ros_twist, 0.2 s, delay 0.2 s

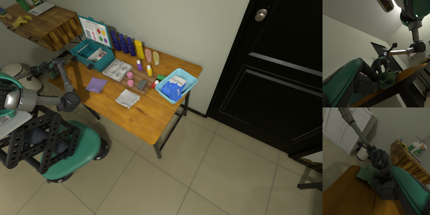R 420 132 724, 2 22 -98, 4 97 22, 1, tips 23 66 110, 21 82 125, 4 82 125, -12 82 122, -27 84 109. L 409 214 723, 24 -92 -30, -8 29 -95, 0, tips 14 -39 125, 21 -52 126, 5 -51 126, -13 -47 122, -28 -49 109. Base. Camera 98 -1014 1528, 42 30 -86, 47 -88 -7

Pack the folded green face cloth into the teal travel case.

right_twist: {linear: {x: 0.001, y: 0.000, z: -0.005}, angular: {x: 0.00, y: 0.00, z: 0.00}}
right_gripper: {position: 0.001}
right_thumb: {thumb_x: 0.000, thumb_y: 0.000, thumb_z: 0.000}
right_index: {index_x: 0.000, index_y: 0.000, index_z: 0.000}
right_middle: {middle_x: 0.000, middle_y: 0.000, middle_z: 0.000}
right_ring: {ring_x: 0.000, ring_y: 0.000, ring_z: 0.000}
right_little: {little_x: 0.000, little_y: 0.000, little_z: 0.000}
left_twist: {linear: {x: 0.003, y: 0.008, z: 0.020}, angular: {x: 0.00, y: 0.00, z: 0.00}}
left_gripper: {position: 0.000}
left_thumb: {thumb_x: 0.000, thumb_y: 0.000, thumb_z: 0.000}
left_index: {index_x: 0.000, index_y: 0.000, index_z: 0.000}
left_middle: {middle_x: 0.000, middle_y: 0.000, middle_z: 0.000}
left_ring: {ring_x: 0.000, ring_y: 0.000, ring_z: 0.000}
left_little: {little_x: 0.000, little_y: 0.000, little_z: 0.000}
cmd_vel: {linear: {x: 0.000, y: 0.000}, angular: {z: 0.00}}
